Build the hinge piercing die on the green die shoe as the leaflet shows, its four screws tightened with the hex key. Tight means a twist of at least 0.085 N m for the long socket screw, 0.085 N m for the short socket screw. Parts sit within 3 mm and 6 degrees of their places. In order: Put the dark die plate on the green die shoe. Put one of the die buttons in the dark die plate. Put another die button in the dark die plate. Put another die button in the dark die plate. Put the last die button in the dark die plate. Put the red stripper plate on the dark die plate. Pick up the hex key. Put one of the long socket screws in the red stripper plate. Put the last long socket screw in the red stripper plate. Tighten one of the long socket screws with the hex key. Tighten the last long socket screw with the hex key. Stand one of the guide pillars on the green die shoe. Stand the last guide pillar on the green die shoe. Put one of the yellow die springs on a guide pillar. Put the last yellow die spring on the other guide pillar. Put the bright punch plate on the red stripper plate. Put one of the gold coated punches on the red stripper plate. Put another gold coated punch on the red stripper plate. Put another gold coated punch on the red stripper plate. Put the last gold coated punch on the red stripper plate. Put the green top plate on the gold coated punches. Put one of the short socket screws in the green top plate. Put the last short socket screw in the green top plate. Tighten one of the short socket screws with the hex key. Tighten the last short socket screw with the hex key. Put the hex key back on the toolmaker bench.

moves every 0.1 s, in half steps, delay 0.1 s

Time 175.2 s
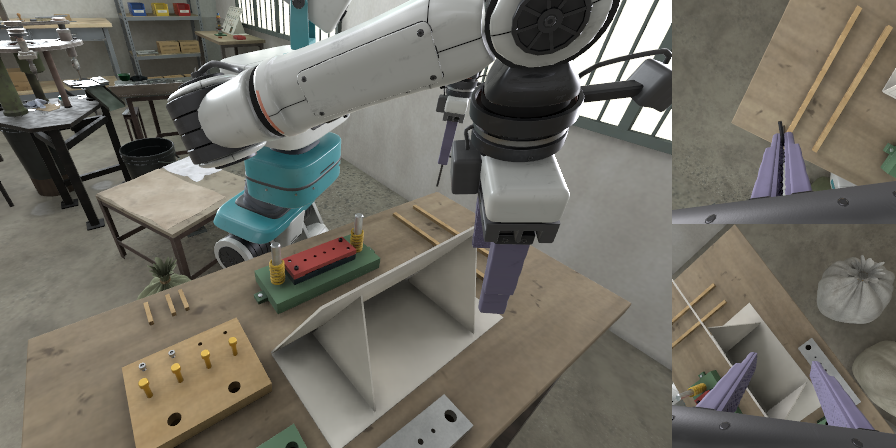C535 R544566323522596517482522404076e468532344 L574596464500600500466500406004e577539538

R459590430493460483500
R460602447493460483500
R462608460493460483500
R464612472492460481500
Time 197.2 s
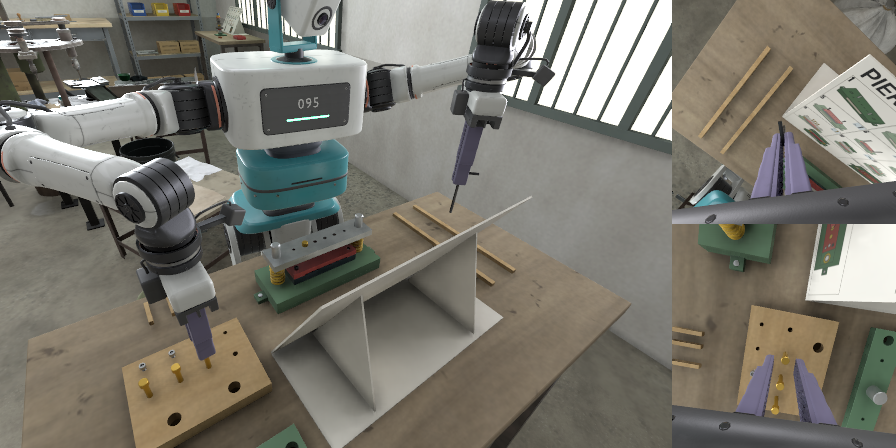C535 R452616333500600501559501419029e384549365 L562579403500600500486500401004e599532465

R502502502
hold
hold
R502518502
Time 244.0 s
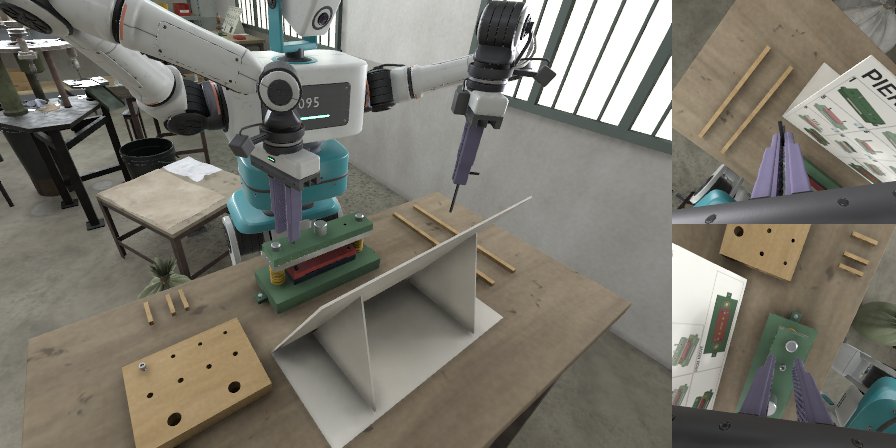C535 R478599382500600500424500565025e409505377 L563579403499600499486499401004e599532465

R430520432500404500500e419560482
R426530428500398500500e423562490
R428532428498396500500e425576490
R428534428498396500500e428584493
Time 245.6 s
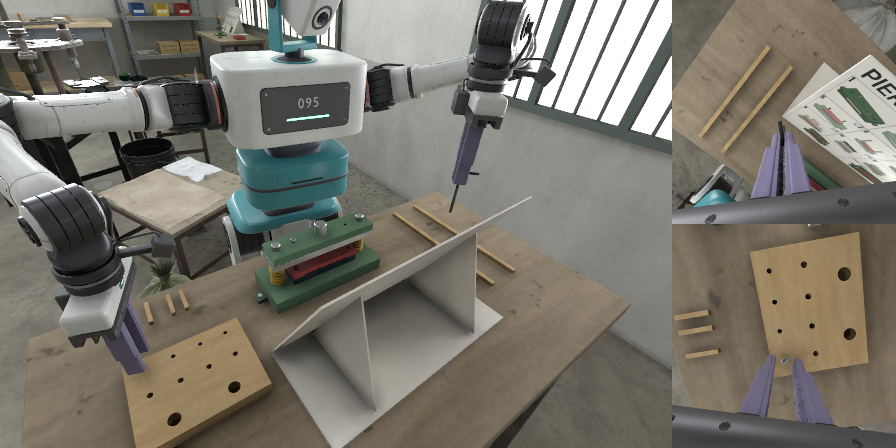C535 R427624331501600500527500404025e368547377 L562579403500600500486500401004e599532465

hold
R502508500
R502518502
R502524502
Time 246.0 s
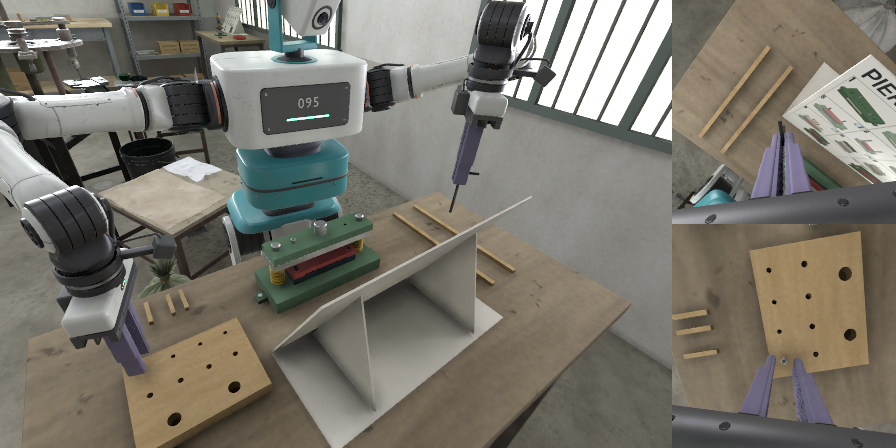C535 R427624330501600500528500404025e368548377 L562579403500600500486500401004e599532465

R502522500
R500512500
hold
hold
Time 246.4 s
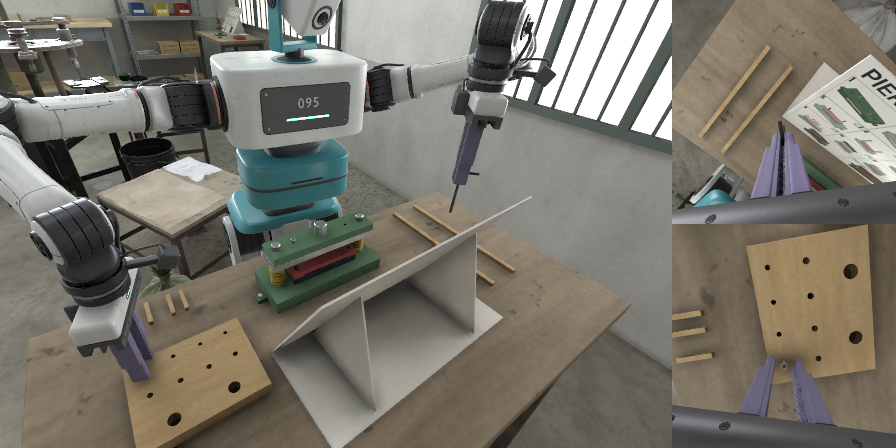C535 R427629331500600500528500404025e369548377 L562579403500600500486500401004e599532465

hold
R500500500500500500475
hold
hold
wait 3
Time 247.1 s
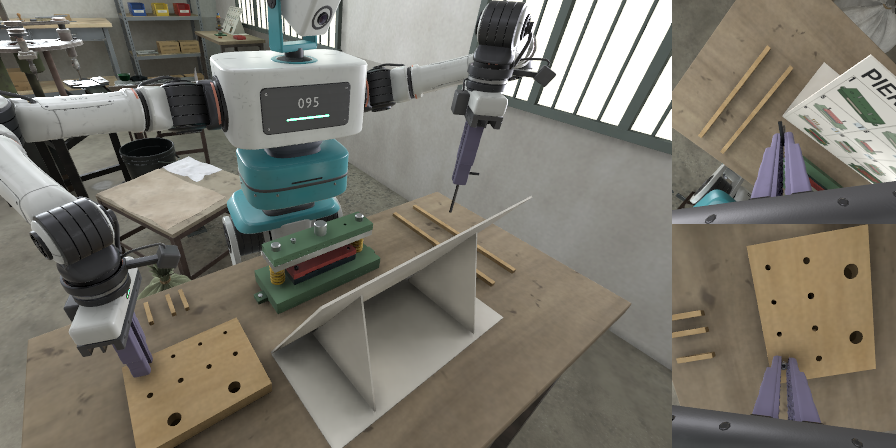C535 R427629331500600500528500404009e368548377 L562579403500600500486500401004e599532465

R500494500
R500472500500496500500
R505448503500488500500
R527432524500460502500
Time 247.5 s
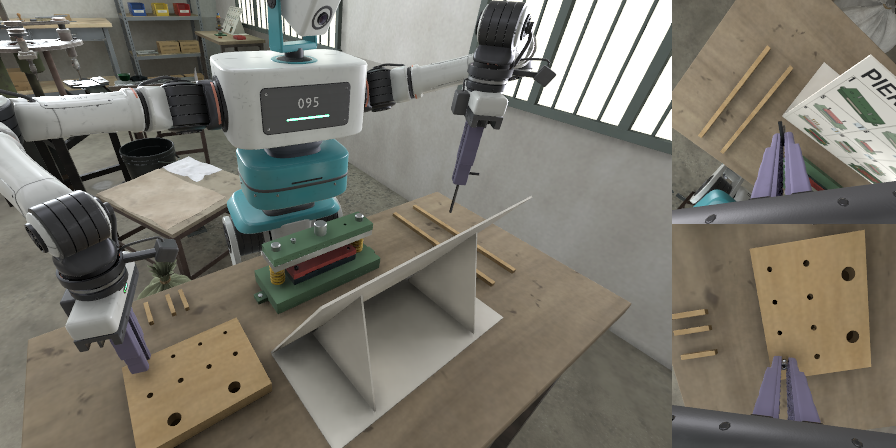C535 R427626331501600500529500404008e368548377 L562579403500600500486500401004e599532465

R553428545500432502500
R577438565500414502500e525470483
R590452579502408500500e536466477
R595460586502406500500e548462473
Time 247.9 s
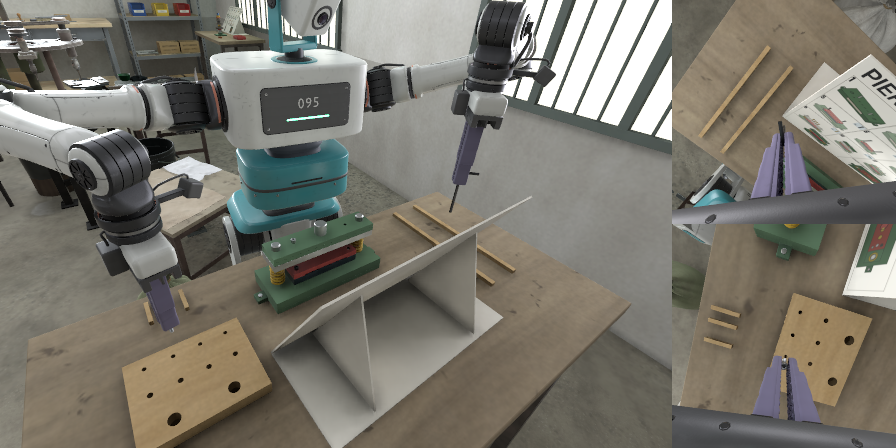C535 R440610342499600499574500433008e371543375 L562579403500600500486500401004e599532465

R598462588502404500500e559460469
R598464588502404500500e571462466
R599464585502404500500e581464467
R599464585502404500500e590462471
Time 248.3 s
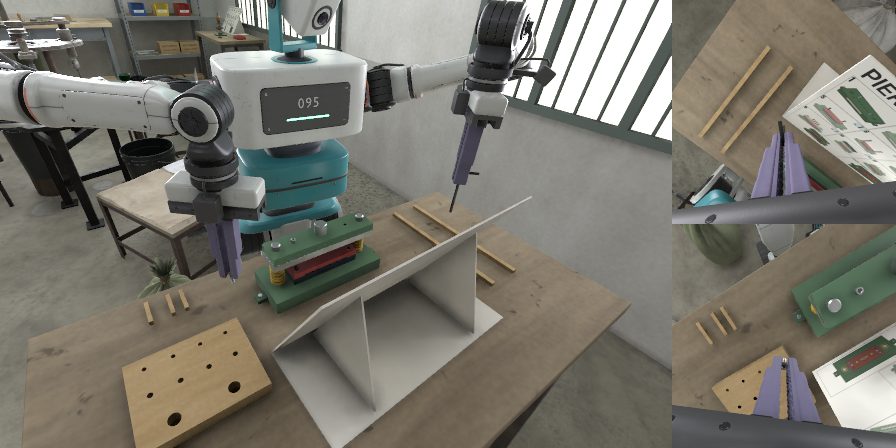C535 R461602361499600499600501500008e384535369 L562579403500600500486500401004e599532465

R600464587504406499500e602460477
R599462585504406499500
R599464585502404498500
R600470587502404498500
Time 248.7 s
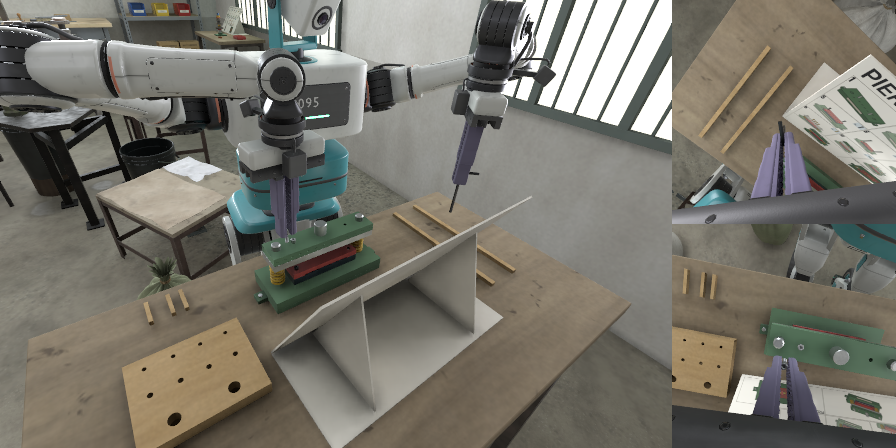C535 R482594380499600500575501567008e407526364 L562579403500600500486500401004e599532465

R598480588502406498500e621486506
R592502579502412500500e614498509
R578524569502420500500e601514510
R551542543502440498500
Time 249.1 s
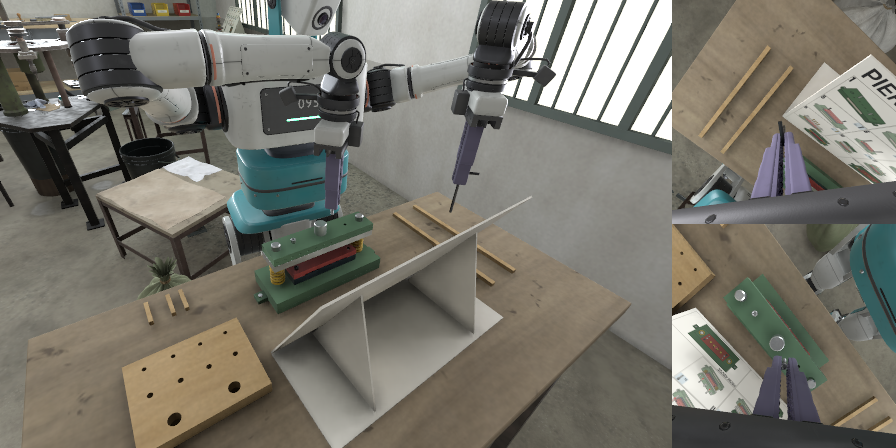C535 R502592398498600500515500599008e433523364 L563579403500600500486500401004e599532465

R524546518502462498500
R505530503502480498500
R500512498
hold
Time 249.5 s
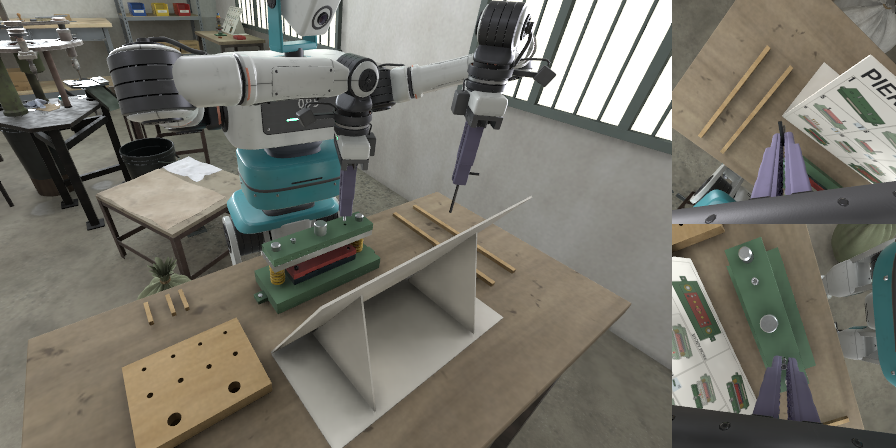C535 R507599403499600500488499599008e443529364 L562579403500600500486500401004e599532465

hold
R502504498
R502508498
R500512500
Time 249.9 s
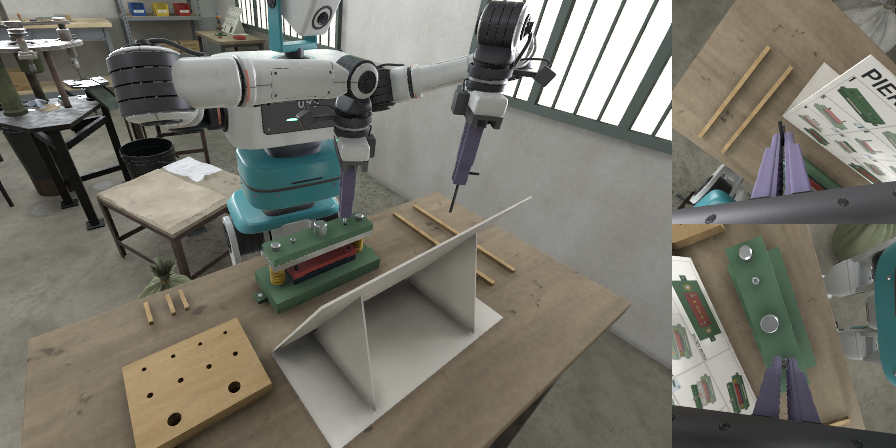C535 R507600402499600501489499599008e443529364 L562579403500600500486500401004e599532465

R500514500
R500510500
hold
hold
